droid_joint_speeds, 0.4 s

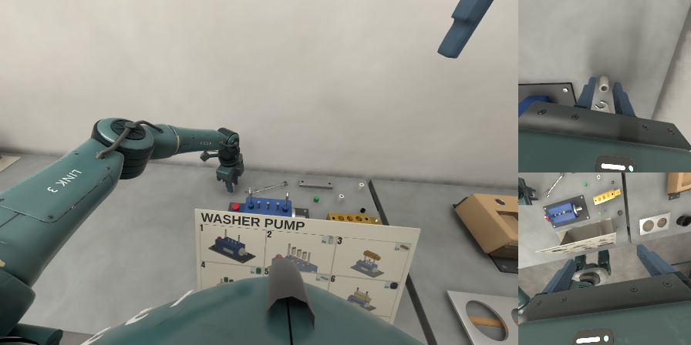R joints 158 40 -121 95 -41 105 -133, 356 -216 544, 0 0 -100, 0 -100 0, 110. L joints 82 11 -124 43 -69 60 -76, 592 162 28, 0 1 -100, 97 -25 0, 32. Torso joints 480. Base. Head 6 45. Camera 110 9 590, 70 8 -71, 11 -99 0

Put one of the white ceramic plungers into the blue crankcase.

[0.00, 0.00, 0.00, 0.00, 0.00, 0.00, 0.00, 0.00, 0.00, 0.00, 0.00, 0.00, 0.00, 0.00, 0.00, 0.91, 0.000, 0.000, 0.000, 0.000, 0.00, 0.00]
